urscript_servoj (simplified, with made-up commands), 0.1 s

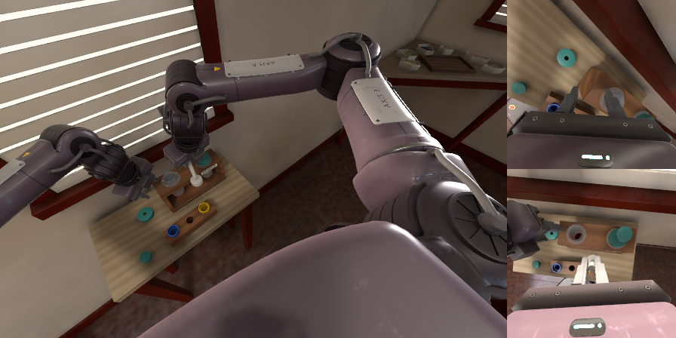R joints 96 33 -95 104 -73 -13 -40, 535 -69 248, 36 12 -93, 33 -94 0, 11. L joints 77 26 -83 82 -74 -20 4, 577 69 161, 25 -11 -96, 64 -72 25, 50. Torso joints 805. Base. Camera 120 -40 707, 50 -32 -80, -53 -85 0
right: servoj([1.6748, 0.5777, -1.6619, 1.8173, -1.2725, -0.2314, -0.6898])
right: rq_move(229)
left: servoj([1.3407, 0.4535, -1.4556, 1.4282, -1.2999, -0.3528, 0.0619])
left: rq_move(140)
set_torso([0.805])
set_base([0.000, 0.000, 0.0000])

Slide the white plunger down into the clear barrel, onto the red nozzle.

right: servoj([1.7457, 0.4514, -1.6913, 1.6655, -1.2465, -0.1505, -0.7340])
right: rq_move(236)
left: servoj([1.3638, 0.4929, -1.5114, 1.4379, -1.2941, -0.2948, 0.4436])
left: rq_move(87)
set_torso([0.806])
set_base([0.000, 0.000, -0.0001])
